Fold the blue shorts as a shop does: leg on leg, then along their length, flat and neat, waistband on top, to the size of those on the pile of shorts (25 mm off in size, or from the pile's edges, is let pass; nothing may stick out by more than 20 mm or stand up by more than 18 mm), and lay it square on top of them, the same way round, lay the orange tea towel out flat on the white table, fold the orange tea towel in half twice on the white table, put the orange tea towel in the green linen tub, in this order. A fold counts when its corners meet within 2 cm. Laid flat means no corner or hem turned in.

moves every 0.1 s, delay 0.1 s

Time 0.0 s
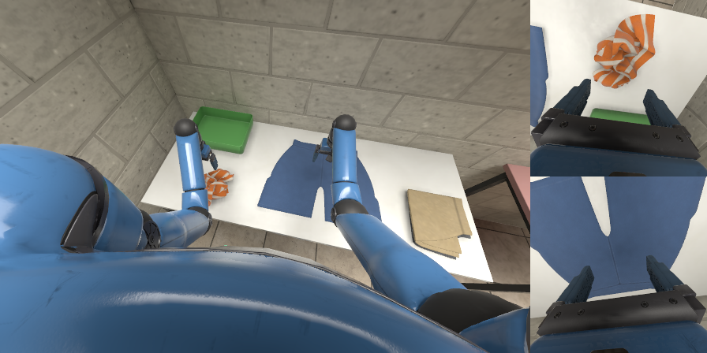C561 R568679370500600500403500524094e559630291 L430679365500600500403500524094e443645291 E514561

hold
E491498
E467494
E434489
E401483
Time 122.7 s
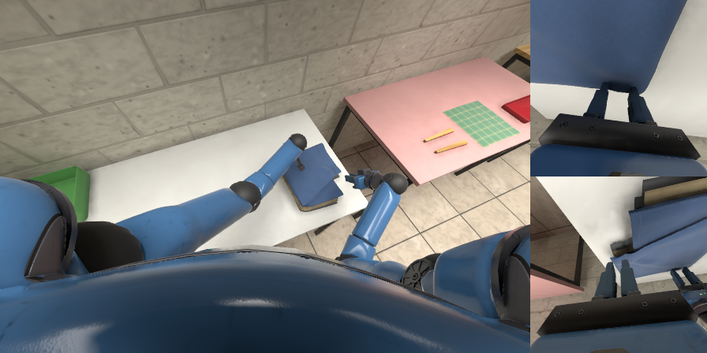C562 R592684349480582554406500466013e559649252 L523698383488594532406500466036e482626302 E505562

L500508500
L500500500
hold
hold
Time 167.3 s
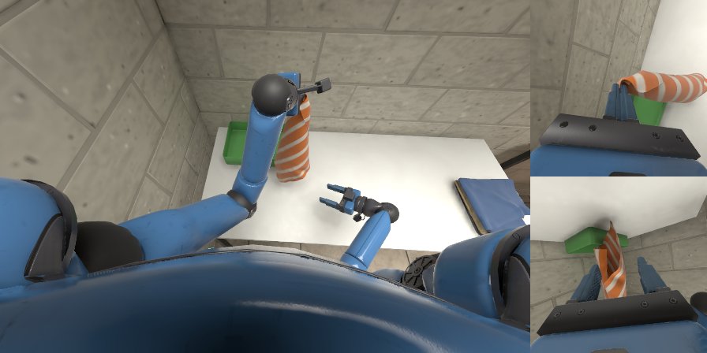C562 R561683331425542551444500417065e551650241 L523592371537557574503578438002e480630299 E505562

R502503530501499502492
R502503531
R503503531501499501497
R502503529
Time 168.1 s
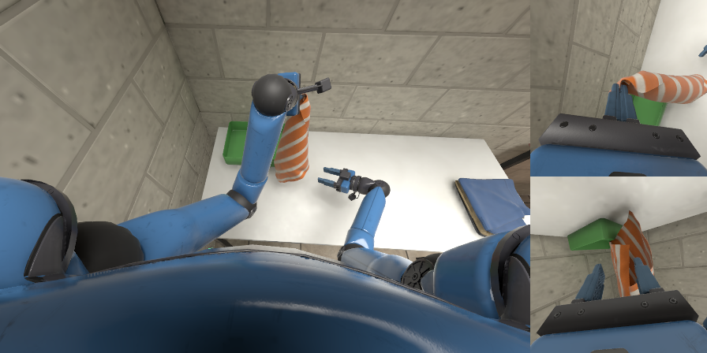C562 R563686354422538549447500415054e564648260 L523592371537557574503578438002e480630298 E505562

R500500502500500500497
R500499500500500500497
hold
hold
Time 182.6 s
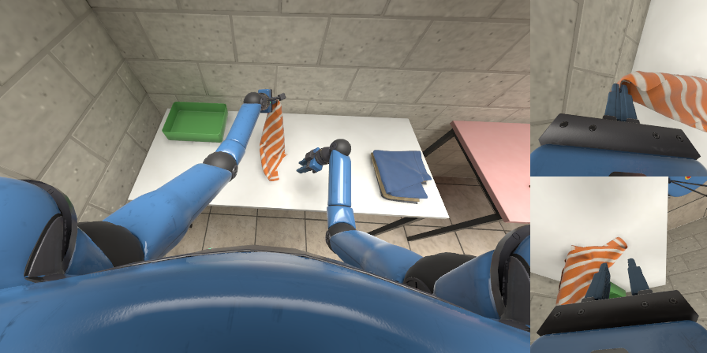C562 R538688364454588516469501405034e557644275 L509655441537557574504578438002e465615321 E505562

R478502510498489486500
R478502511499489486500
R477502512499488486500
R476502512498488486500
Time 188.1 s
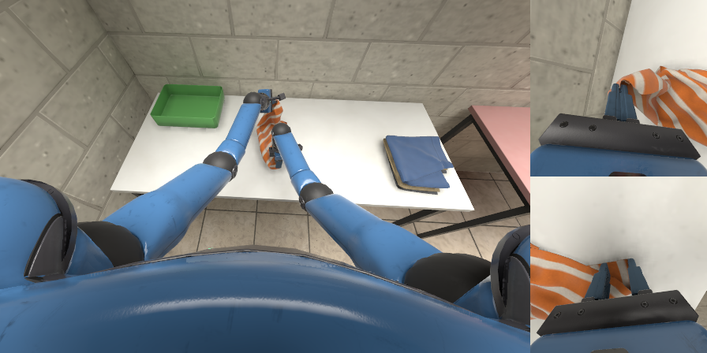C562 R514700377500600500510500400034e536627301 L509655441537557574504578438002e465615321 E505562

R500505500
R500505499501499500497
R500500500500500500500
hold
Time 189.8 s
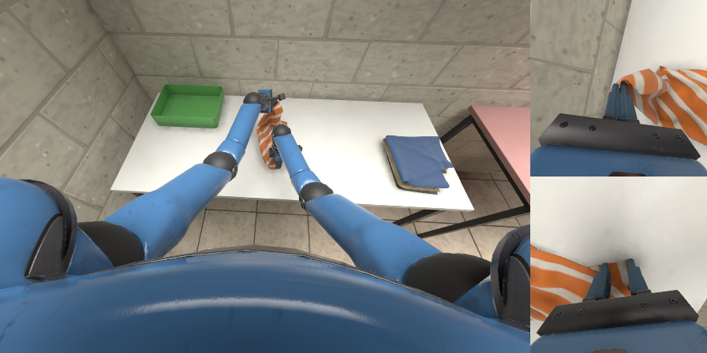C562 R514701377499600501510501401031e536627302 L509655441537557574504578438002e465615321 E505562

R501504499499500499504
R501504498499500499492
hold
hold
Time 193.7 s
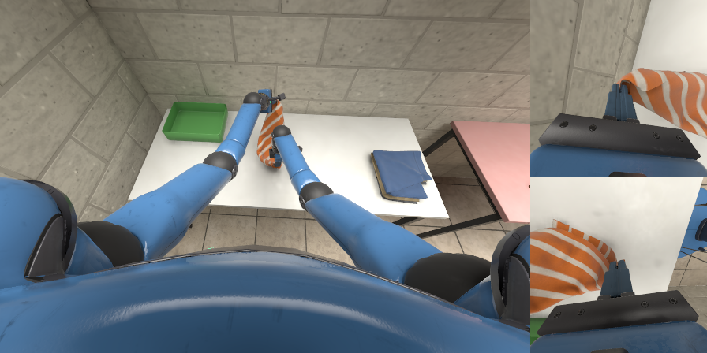C562 R514702377500600500510500401003e536627302 L509655441537557574504578438002e465615321 E505562

hold
hold
hold
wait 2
R505492498502501500500 L494497497501502503500
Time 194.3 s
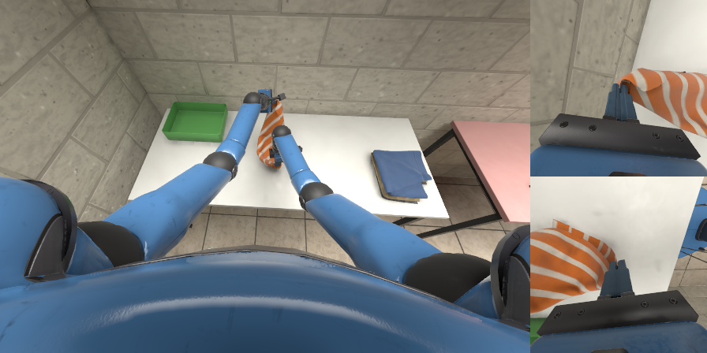C562 R514702377500600500510500401003e536627301 L509655441537557574504578438002e465615321 E505562

R511484496504502501500 L488495494502504506500
R517479493506503502500 L482494491503506508500
R520475492507503502500 L479492488504508510500
R521473492507504501500 L478492487504508511500
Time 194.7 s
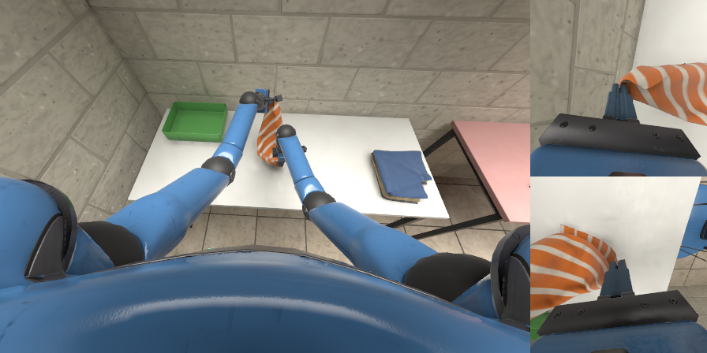C562 R519696375498600506507506400003e540633294 L504654438536558573494580440002e462619318 E505562

R521474493507504501500 L478493487504508511500
R521475494507504502500 L478494487504508511500
R521476495507504502500 L478495487504508511500
R520477496507504502500 L479495486504507511500
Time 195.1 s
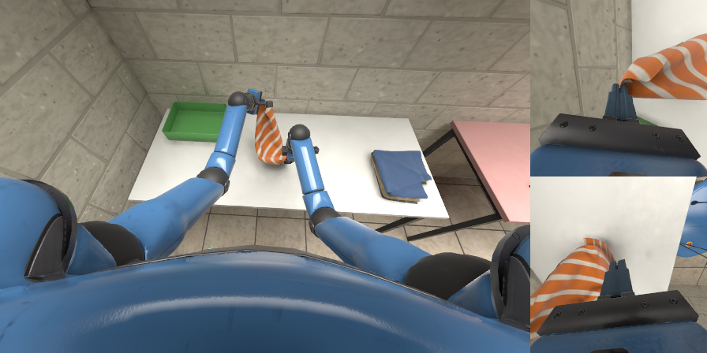C562 R528685372496598517501518402003e545640284 L494651433535559572473581447002e457626313 E505562

R520479496507504502500 L478496485504507511500
R520480496507504502500 L478497483504508512500
R519481498507504502500 L478498483503508511500
R519482499507503502500 L479499483503508510500
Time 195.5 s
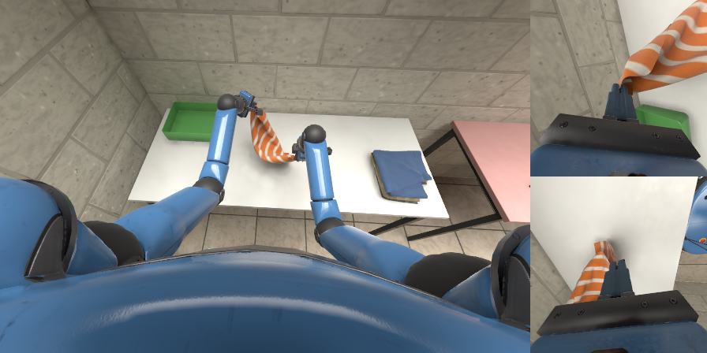C562 R537675370494596528494528404003e549643278 L484649426533561572453577457002e453632307 E505562

R519483500507502501500 L479500482502507510500
R519484500507502501500 L479500481502507510500
R519484500506502502500 L479500481502507510500
R518485500506501502500 L479501479501507510500
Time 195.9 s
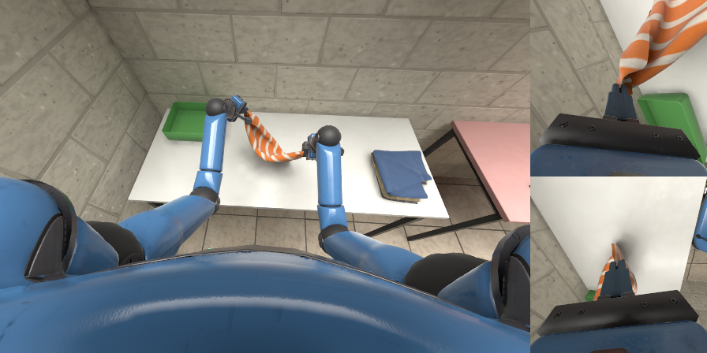C562 R545667370493592539490538408003e552645274 L475649418532563571437570466002e449636300 E505562

R518485500506501502500 L479501478501507510500
R518485500506502502500 L479501477501507510500
R518486500507502502500 L479501476502507510500
R518487500507501502500 L479501476502507510500
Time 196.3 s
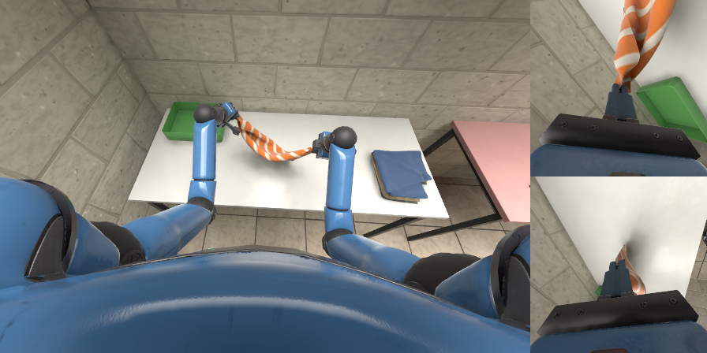C562 R554661370491588547487546412003e554645271 L465649408530566569424560475002e446640294 E505562

R517487500506501502500 L479501475501506510500
R517488501506502502500 L479502474501506509500
R517489501506502502500 L479503473501507509500
R515491500506501501500 L481502475501507509500
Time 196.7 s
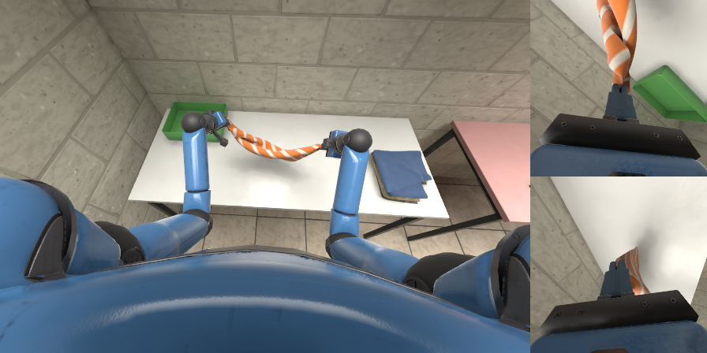C562 R561655371490582556483554417003e557646269 L456650397527568568414549485002e444644285 E505562

R514492500505501501500 L484502477501506508500
R511494500504501501500 L487502481501504507500
R508496501503501501500 L490502487501503505500
R504498501 L495501493
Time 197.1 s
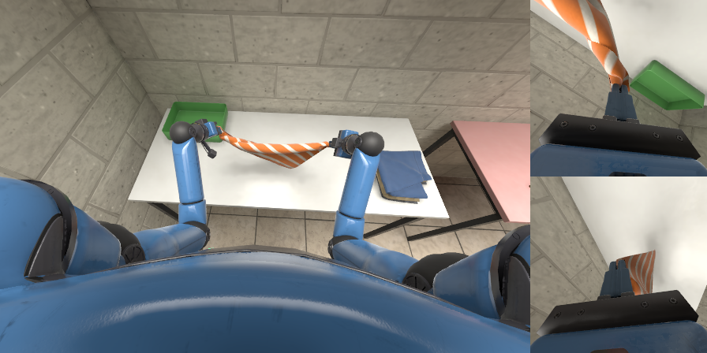C562 R567652371489578562481559422003e558646267 L448651387524570567408538494002e442647277 E505562

L498500498
hold
hold
R500499499501500500500
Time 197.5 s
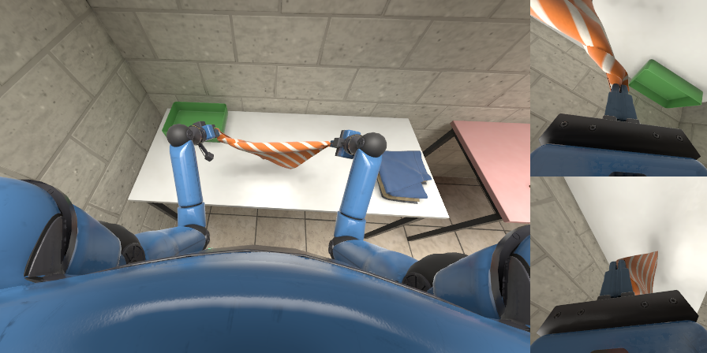C562 R568651371489577563480560423003e559647267 L447651385524570567407536495002e442647276 E505562

R500499499 L500499500500500501500
hold
hold
hold
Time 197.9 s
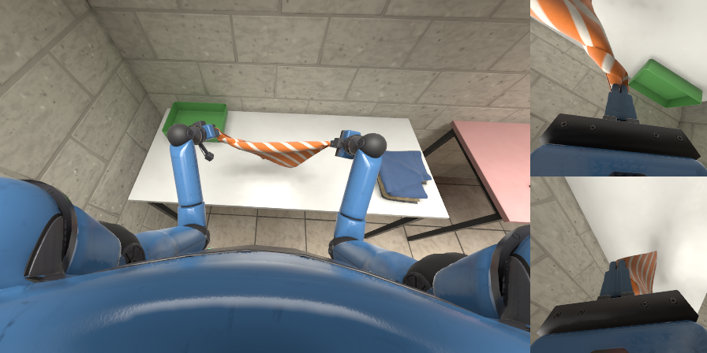C562 R568651371489576563480561423003e558647267 L447651385523571567407535495002e442647276 E505562

L500500500
hold
L500500499
hold
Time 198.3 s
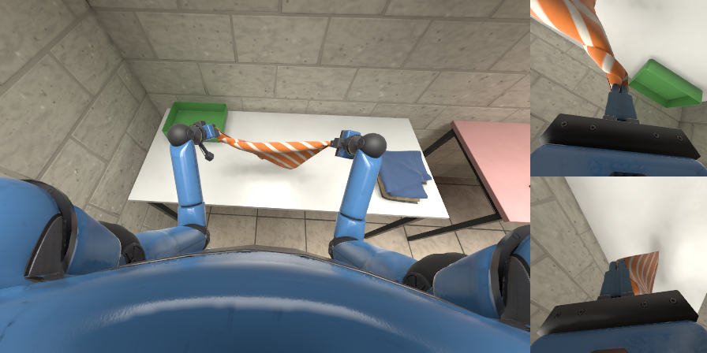C562 R568651371489576563480561423003e558647266 L447651385523571567407535495002e442647276 E505562

hold
hold
hold
hold
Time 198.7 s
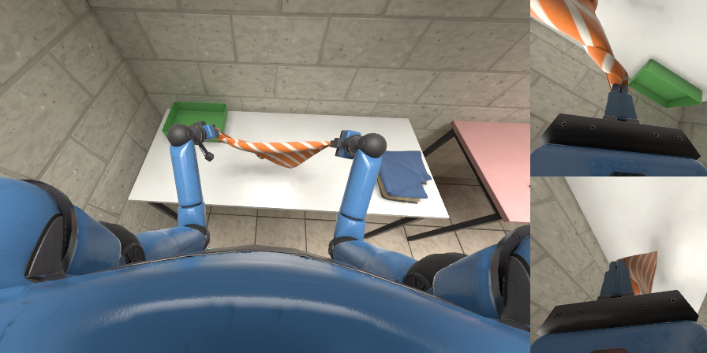C562 R568651371489576563480561423003e558647267 L447651385523571567407535495002e442647276 E505562

hold
hold
hold
hold
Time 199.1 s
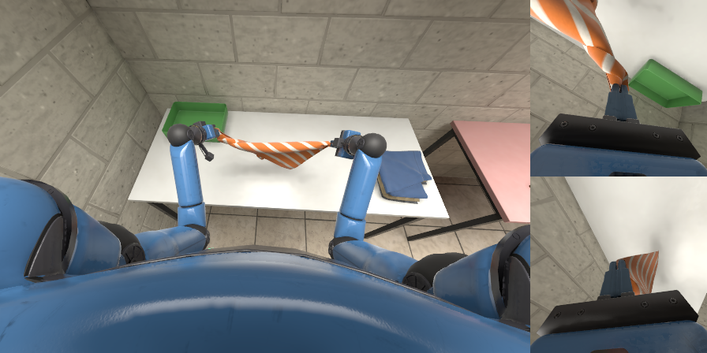C562 R568651371489576563480561423003e558647267 L447651385523571567407535495002e442647276 E505562

hold
hold
hold
hold
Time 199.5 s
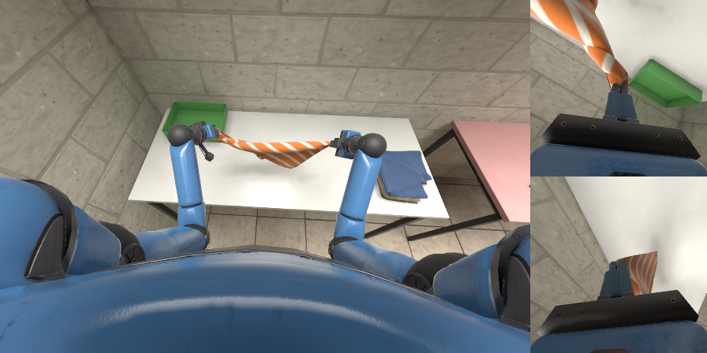C562 R568651371489576563480561423003e558647267 L447651385523571567407535495002e442647276 E505562

hold
R501503508 L500502508
R501506517499499499500 L500506516499500500500
R501509522499498498500 L499510521
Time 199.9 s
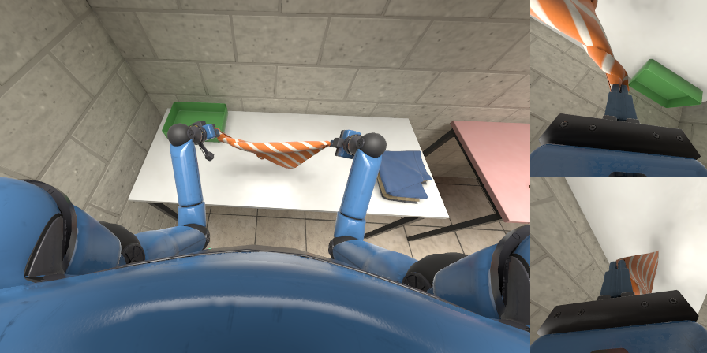C562 R569652372489576563480561423003e559646268 L447652387523571567407535495002e442647277 E505562

R502512523499498498500 L499512523499500501500
R502513519499498498500 L499512520498500501500
R501512514500498498500 L499513514
R501512509500498499500 L499513509499500501500
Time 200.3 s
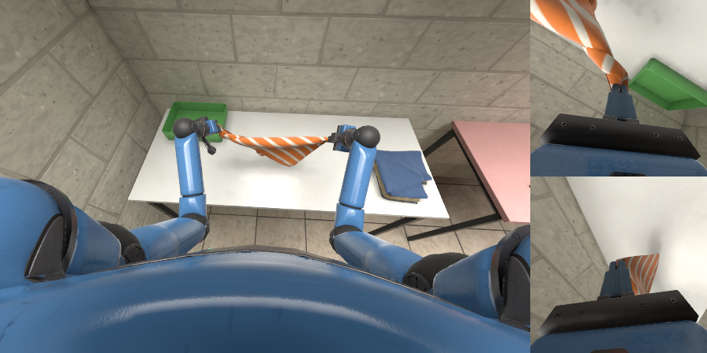C562 R569657381489578561485560421003e560644274 L447657396523573565406535494002e442644284 E505562

R501512505500498498500 L498512505499500501500
R500513500499498497500 L498513500498500501500
R499515495498497497500 L498515496
R499516490498496497500 L498516490498500500500
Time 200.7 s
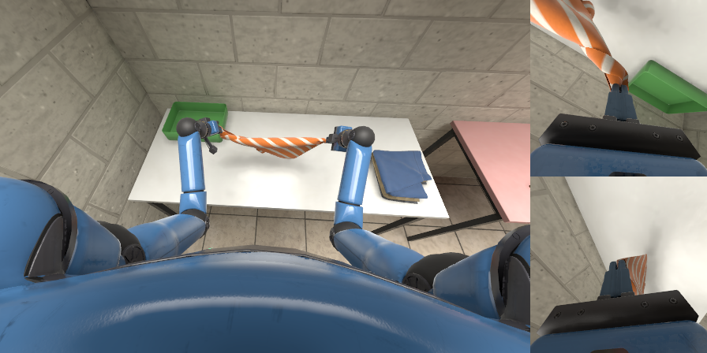C562 R569663384489579560489559420003e560644276 L446663399522574563406533494002e441643286 E505562

R499516485498496496500 L497516485498500501500
R499515483498496496500 L498515483498500501500
R499515483498496497500 L498514483498500501500
R499515484498496497500 L498513483498500501500
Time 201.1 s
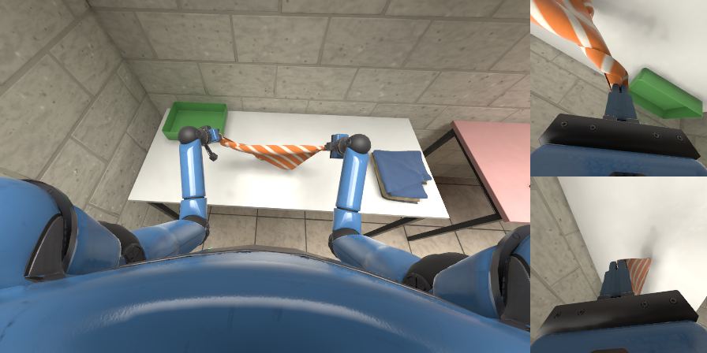C562 R569670379490582557497557418003e559645270 L445670393522576561406532493002e442645280 E505562

R499516484498496497500 L499513484498500501500
R499517484498497498500 L499513484
R499517484498497498500 L499513483498500500500
R499516483498497498500 L499512482498500501500
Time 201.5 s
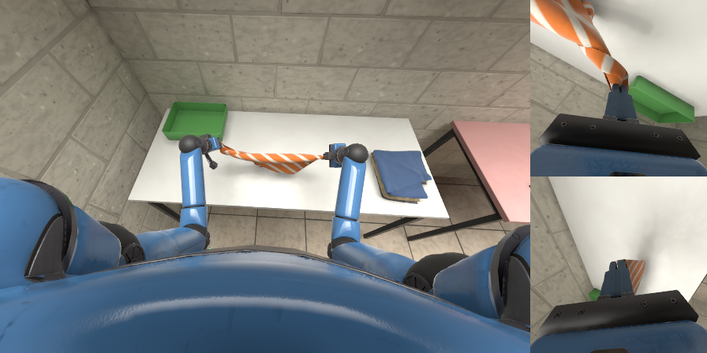C562 R569678372490584554504554416003e557647264 L445676386521578559405531492002e442647274 E505562

R499514482499496497500 L498512482498500501500
R499512482499496497500 L499512482498500501500
R499510482498497498500 L499512483498500501500
R499508482498497498500 L499512483498500500500
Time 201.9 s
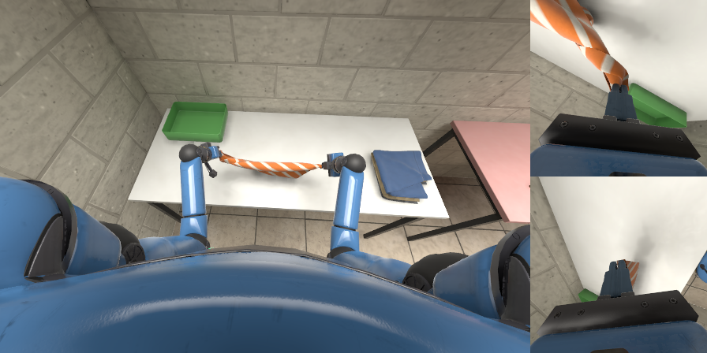C562 R568684364490585551511552415003e556649257 L444682378520580556405530491002e443649267 E505562

R499506482498497497500 L499512483498500500500
R499503482499497497500 L499513483497500501500
R498500483500497498500 L500513484497500502500
R499499483500497498500 L501514484497500501500
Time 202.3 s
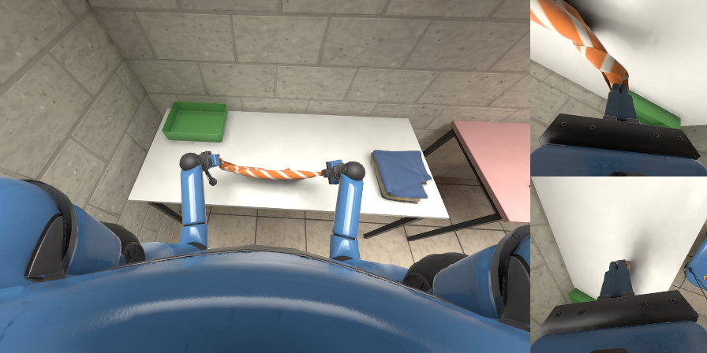C562 R567687356491587549516550415003e554650251 L443688371519582553405529490002e444650261 E505562

R499500483500497498500 L502514484497500501500
R499500484501497499500 L503513485497500501500
R499500485501497499500 L503511487497500501500
R499500488500498499500 L502509489497501501500
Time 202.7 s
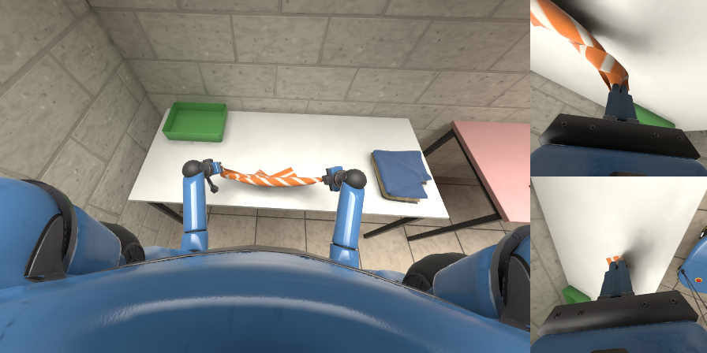C562 R567687349491587549521550416003e553650244 L444694364518585550404527488002e445650256 E505562

R499500492500498499500 L502506492
R500499496 L501503496
R500500499 L500501499
hold
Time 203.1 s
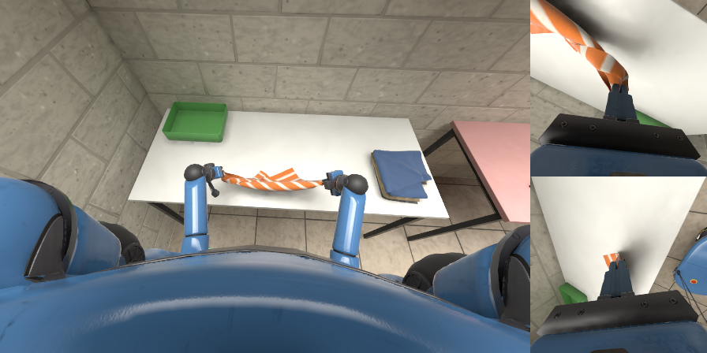C562 R567687345491587549525550417003e552650240 L445697360517586547404526489002e445650253 E505562

hold
hold
R500501499 L500501500
R500506499e500506500 L500506500e500506500
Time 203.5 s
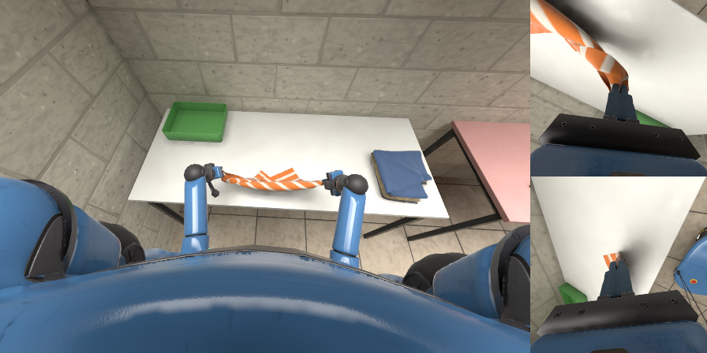C562 R567687345491587549525550417003e552650240 L445697360517586547404526489002e445650253 E505562

R500513500e500514500 L500513500e500514500
R500520500e500519500 L500520500e500519500
R500525500e500520500 L500525500e500520500
R500524500e500520500 L500524500e500520500
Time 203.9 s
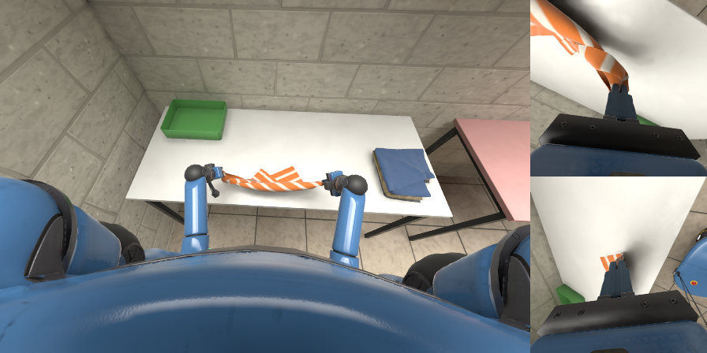C562 R567688345491587549525550417003e552649240 L445698360517586547404526489002e445649253 E505562

R500520500e500520500 L500520500e500520500
R500519500e500520500 L500520499e500520500
R500519500e500520501 L500519499e500520500
R500519500e500520500 L500519500e500520500
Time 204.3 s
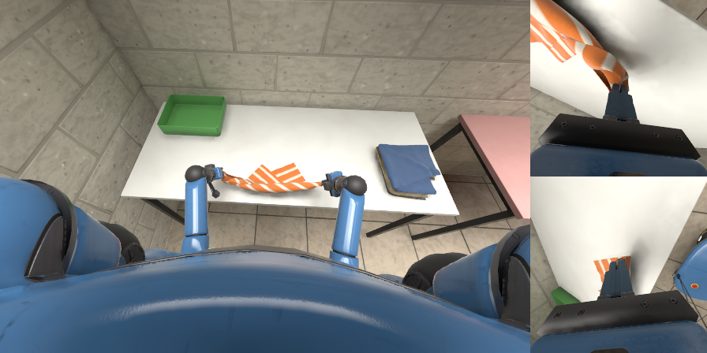C562 R567689345491587549525550417003e552649240 L445699360517586547404526489002e445649253 E505562

R500519500e500520500 L500519500e500520500
R500519500e500520500 L500520500e500520500
R500516500e500520501 L500516500e500520500
R500510500e500518501 L500510500e500517501
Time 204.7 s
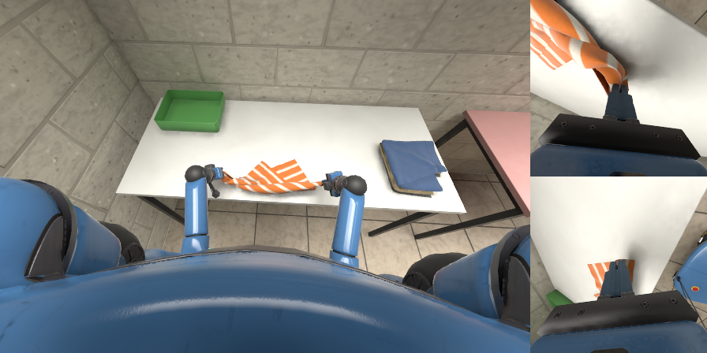C562 R566688345491587549525550417003e552649240 L445699360517586547404526489002e445649253 E505562

hold
hold
hold
R500501499
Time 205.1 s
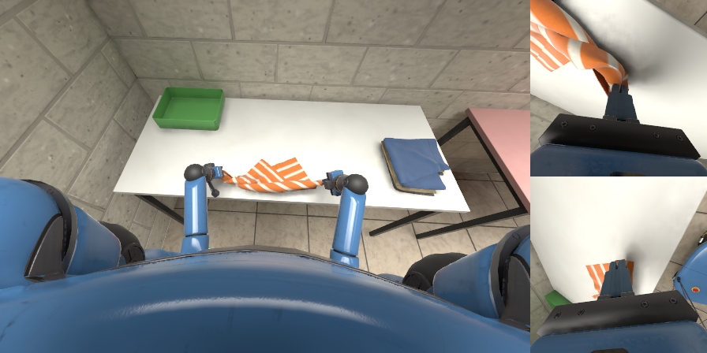C562 R567686345491587549525550417003e552650240 L445697360517586547404526489002e445650253 E505562

hold
hold
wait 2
L500502500500499500511
L500503500500499501534
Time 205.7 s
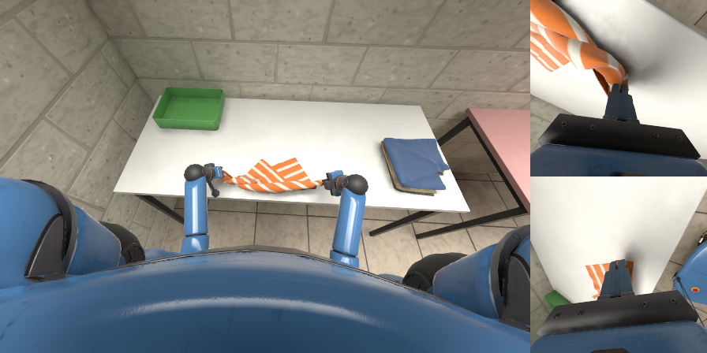C562 R566687345491587549525550417003e552650240 L445697360517586547404526488002e445650253 E505562

L499503500
L499502500500500500540
L499499500499502501500
L497496499499503502500
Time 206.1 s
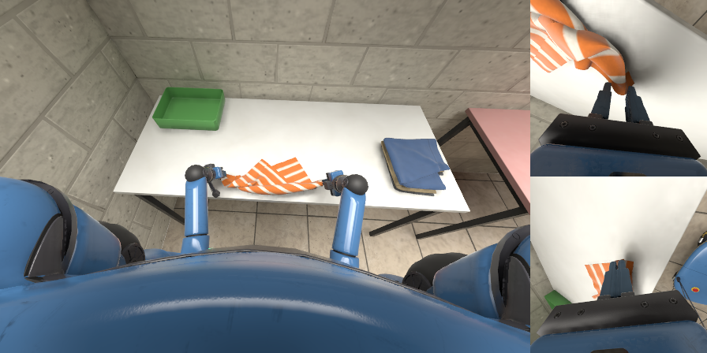C562 R566687345491587549525550417003e552650240 L445698360517587547404525488035e445650253 E505562

L495490499499504502500
R500500500 L492485499499505502500
L490481499500505502500
L490480499500505502500
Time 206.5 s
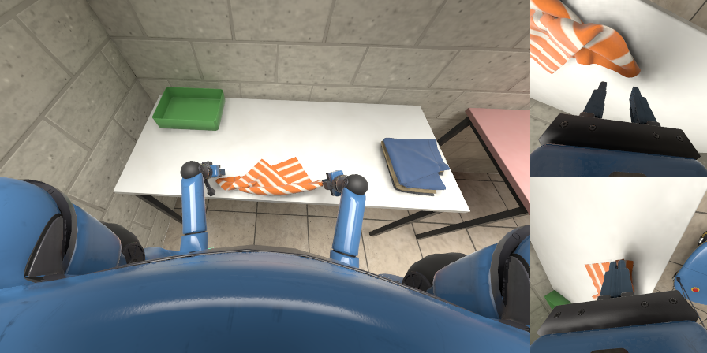C562 R566687345491587549525550417003e552650240 L442693360517588545403522494042e445650255 E505562

L492482499499504501500
L493486499499503501500
L496492499
hold
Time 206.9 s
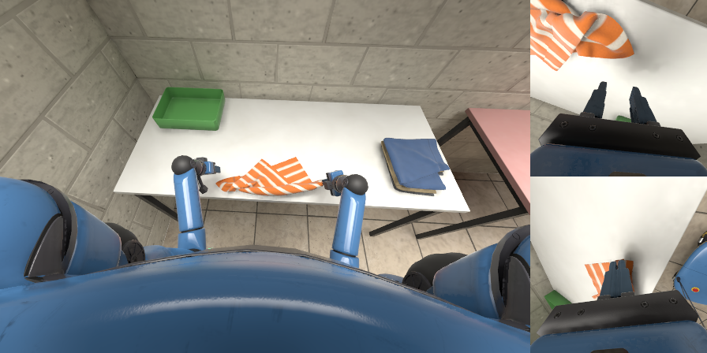C562 R567687345491587549525550417003e552650240 L439686359518588543402520500042e444650257 E505562

hold
hold
L509496506500504501500
L519492511500508502497
L527489515500511503500
